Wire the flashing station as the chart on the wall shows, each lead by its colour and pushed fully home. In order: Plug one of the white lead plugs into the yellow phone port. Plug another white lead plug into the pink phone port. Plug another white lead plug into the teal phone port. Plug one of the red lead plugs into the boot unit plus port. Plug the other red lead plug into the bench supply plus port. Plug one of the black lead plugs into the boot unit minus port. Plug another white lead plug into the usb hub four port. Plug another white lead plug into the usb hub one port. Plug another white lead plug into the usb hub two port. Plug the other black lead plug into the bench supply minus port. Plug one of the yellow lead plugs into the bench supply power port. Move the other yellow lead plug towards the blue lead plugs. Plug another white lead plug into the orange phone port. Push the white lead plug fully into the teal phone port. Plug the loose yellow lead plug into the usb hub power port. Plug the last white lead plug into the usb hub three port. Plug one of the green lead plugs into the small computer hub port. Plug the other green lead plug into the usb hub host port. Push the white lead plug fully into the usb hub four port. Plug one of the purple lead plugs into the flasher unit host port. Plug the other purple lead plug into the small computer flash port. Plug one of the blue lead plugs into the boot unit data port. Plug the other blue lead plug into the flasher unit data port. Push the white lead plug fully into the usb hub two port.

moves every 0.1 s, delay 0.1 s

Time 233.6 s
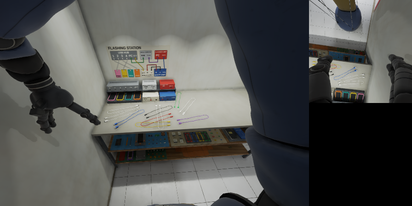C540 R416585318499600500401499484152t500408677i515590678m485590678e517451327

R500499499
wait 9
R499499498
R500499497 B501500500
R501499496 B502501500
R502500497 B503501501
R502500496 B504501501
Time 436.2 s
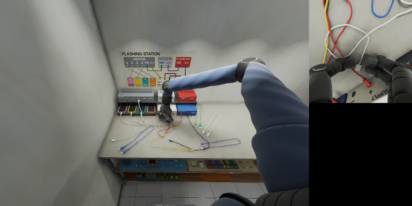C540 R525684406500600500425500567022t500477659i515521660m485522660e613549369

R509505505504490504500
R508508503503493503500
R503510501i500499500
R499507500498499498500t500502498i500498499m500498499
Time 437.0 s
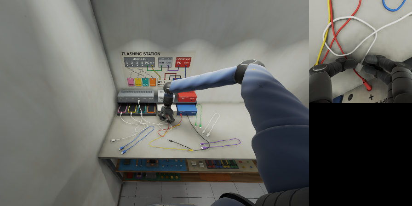C540 R528688408500600500419500559018t500479658i515520660m485520660e615552369

Rt500499501i500500501m500500501
Rt500501500i500498500m500498500
Rt500504499i500495499m500495499
Rt500501502i500498501m500498501
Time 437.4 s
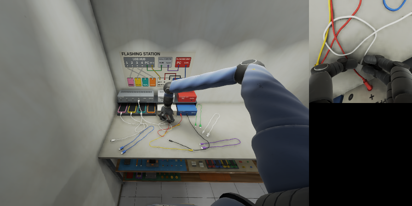C540 R528688408500600500419500559012t500482657i515517659m485517659e614552369

Rt500503502i500497501m500497501
Rt500498501i500496501m500502501
hold
Ri500495500
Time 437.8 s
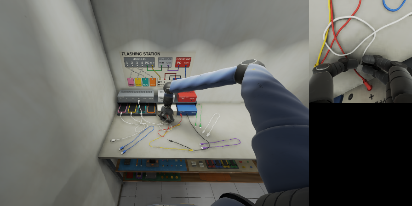C540 R528688408500600500419500559008t500483658i515513660m485516660e614551369

Ri500495500
Ri500495500
Ri500495500
Ri500495500
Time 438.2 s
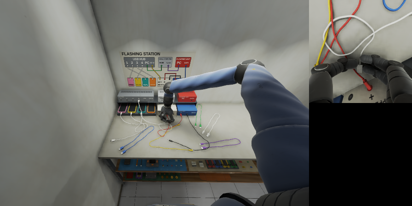C540 R528688408500600500419500559008t500482658i515507660m485517660e614552369

Rt500504499i500498498m500497499
Rt500508497i500496496m500494497
Rt500511495i500494495m500491496
hold
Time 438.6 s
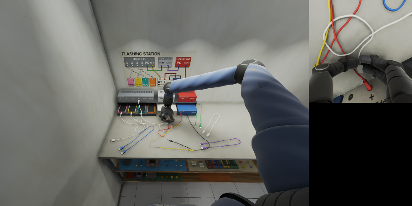C540 R528688408500600500419500559004t500484658i515505659m485516659e614552369

Ri500494497
Rt500510495m500492498
hold
Ri500494497
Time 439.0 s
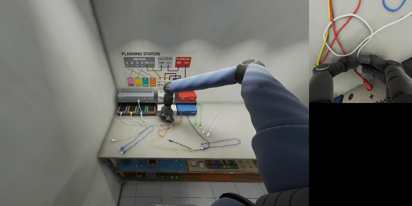C540 R528688408500600500419500559002t500484659i515503658m485514658e614551369

hold
R498499499
R495496496500501500500
R490493493500502500500
R485494493500504500500t500511493i500494497m500492497e491499504
